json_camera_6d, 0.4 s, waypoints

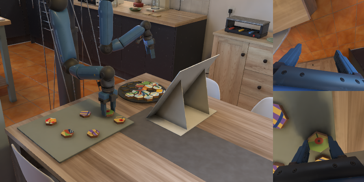R -152 111 1591, -2 90 43, 70 -30 65, 53. L 107 -273 2200, 19 86 48, -29 -42 86, 94. Base. Camera 1568, 3 -90 -43
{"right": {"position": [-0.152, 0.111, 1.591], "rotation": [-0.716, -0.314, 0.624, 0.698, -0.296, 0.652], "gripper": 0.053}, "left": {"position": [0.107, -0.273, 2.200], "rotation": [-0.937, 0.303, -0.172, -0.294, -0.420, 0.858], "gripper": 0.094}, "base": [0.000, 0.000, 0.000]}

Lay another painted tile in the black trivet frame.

{"right": {"position": [-0.134, 0.061, 1.624], "rotation": [-0.722, -0.317, 0.615, 0.691, -0.300, 0.657], "gripper": 0.043}, "left": {"position": [0.107, -0.274, 2.200], "rotation": [-0.937, 0.304, -0.172, -0.294, -0.420, 0.859], "gripper": 0.094}, "base": [0.000, 0.000, 0.000]}
